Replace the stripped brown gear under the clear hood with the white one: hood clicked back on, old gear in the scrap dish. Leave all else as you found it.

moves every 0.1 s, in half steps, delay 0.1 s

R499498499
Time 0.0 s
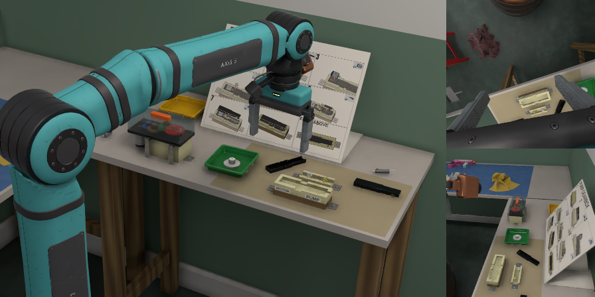C530 R534684591500600500417500556110

R493500504
R486502514501500499496
R471506533504498499500
R458510551506498497496
R440516573508496494500
R427522591510496493496
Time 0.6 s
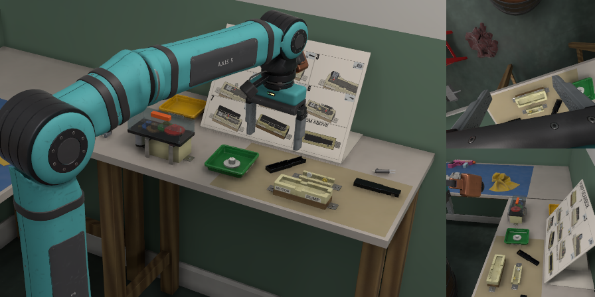C530 R530685597501600502416500555102

R416526603511496494500
R411526611511496494496
R409526613514496494500
R408526614514496494496
R408526614514496494500
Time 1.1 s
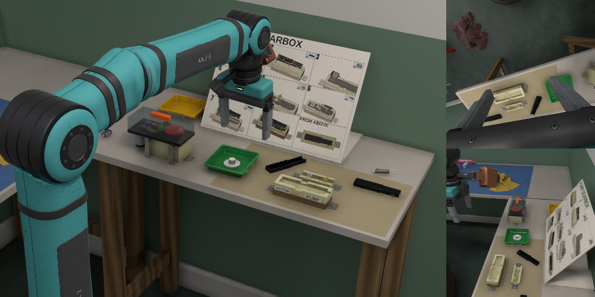C530 R514691617506599508415500553090

R408526614514496494496
R408528614514496494500
R409528613514496494496
R409526613513496493500
R409526616513494493496
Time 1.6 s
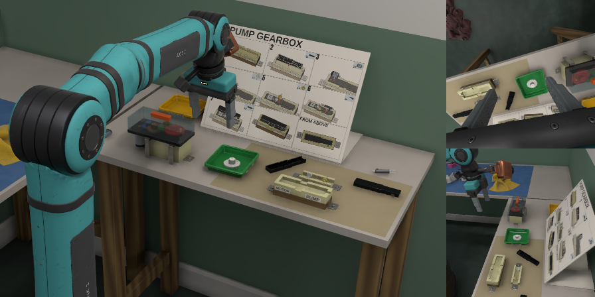C530 R497696639510598517414500550082

R409526616513494493500
R409526616514494494496
R409526613514496494500
R409526613514496494497
R415524607513496496500
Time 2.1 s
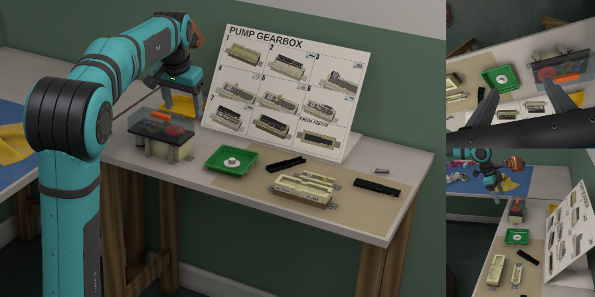C530 R479702662514596525412500547071

R423522596513496496500
R440518576510496496500
R454512556
R471504536
R485502519503500500500
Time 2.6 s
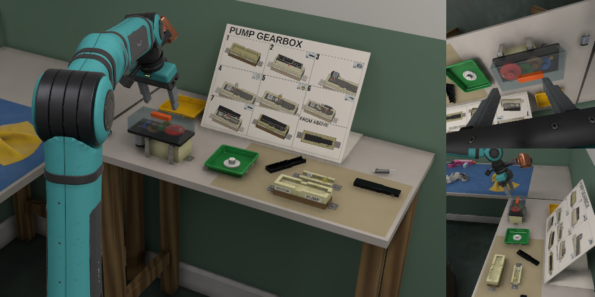C530 R466706678516594531411501545071

hold
hold
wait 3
R501494496
R503494494
hold
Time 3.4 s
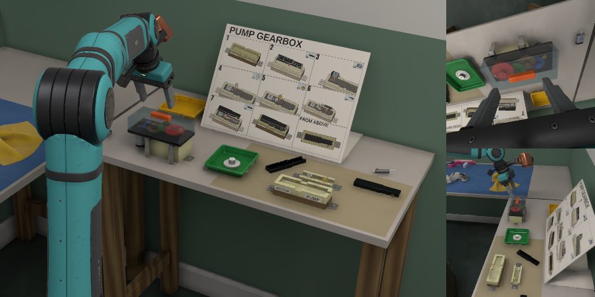C530 R464707680516593532411500545071

hold
R500496497
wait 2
R501502504
R504510513
R509526525
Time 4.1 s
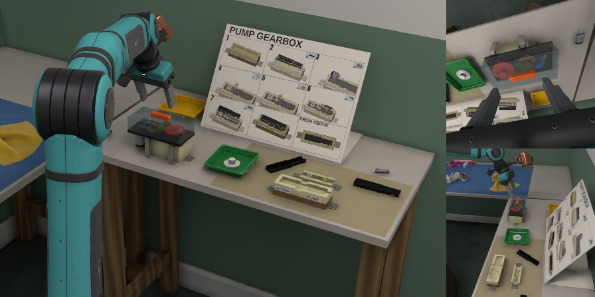C530 R465707681516593532411500545071

R512540534
R510548530
R506550520
R503542506
R500530500
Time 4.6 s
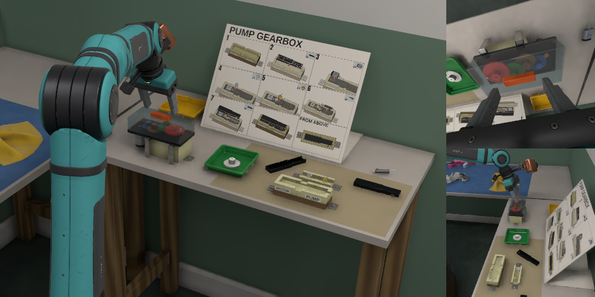C530 R466716686516593532411500545071

R500520497
hold
hold
hold
hold
R500496497500500500460
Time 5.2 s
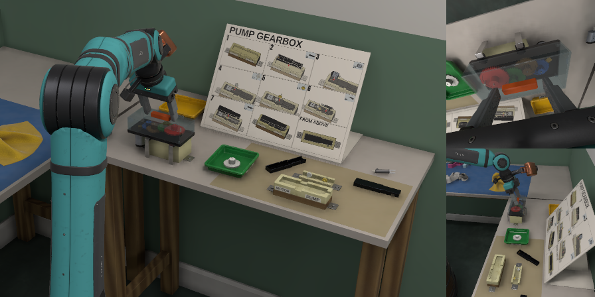C530 R466719686516593532411500545071

R500496497500500500460
R500496497500500500460
R500496497500500500490
R500496497500500500490
R500496497500500500490
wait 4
R500488497
R500478497
R500458497
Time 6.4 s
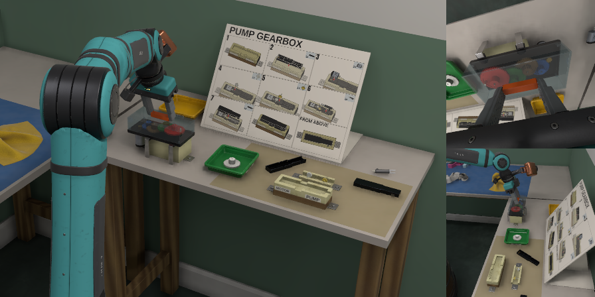C530 R466718686516593532411500545055

R501436499
R507420504
R516412515
R537428536
R559458560
